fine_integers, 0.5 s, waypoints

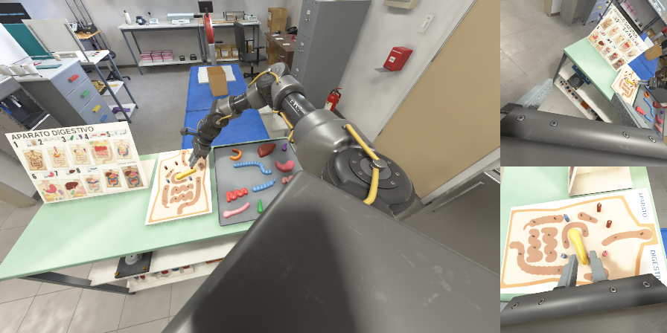R 648 -292 921, 29 51 -81, 87 -50 0, 23. L 375 432 1214, 72 -30 -63, -14 -95 29, 110. Base. Head -50 49. Camera 100 -60 1489, 42 -51 -75, -77 -64 0
64752,-29152,92145,-23534,-13650,-7707,2329,37482,43201,121371,25759,-87,11325,11000,0,0,0,-8750,8487

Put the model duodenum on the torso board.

62210,-38777,91861,-27966,-9499,-5695,8995,37538,43189,121358,25767,-85,11319,11000,2,0,-3,-8748,8486
